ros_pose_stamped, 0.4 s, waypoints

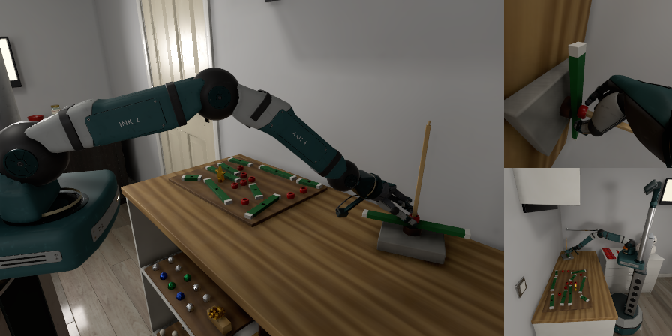R 872 69 897, 66 -48 -58, 59 81 0, 24, tips 15 20 124, 16 73 125, 7 44 74. Base. Camera 364 -595 1322, 13 93 -35, 99 -16 -4
pose: {position: {x: 0.8721, y: 0.0692, z: 0.8973}, orientation: {x: 0.277, y: 0.845, z: -0.141, w: 0.435}}
gripper: {position: 0.0239}
thumb: {thumb_x: 0.0149, thumb_y: 0.0198, thumb_z: 0.1242}
index: {index_x: 0.0157, index_y: 0.0735, index_z: 0.1249}
middle: {middle_x: 0.0067, middle_y: 0.0439, middle_z: 0.0736}
base: {forward: 0.0000, left: 0.0000, turn_left: 0.000}

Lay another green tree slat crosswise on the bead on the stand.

pose: {position: {x: 0.8555, y: 0.0834, z: 0.9122}, orientation: {x: 0.280, y: 0.847, z: -0.130, w: 0.432}}
gripper: {position: 0.0238}
thumb: {thumb_x: 0.0150, thumb_y: 0.0191, thumb_z: 0.1242}
middle: {middle_x: 0.0067, middle_y: 0.0439, middle_z: 0.0741}
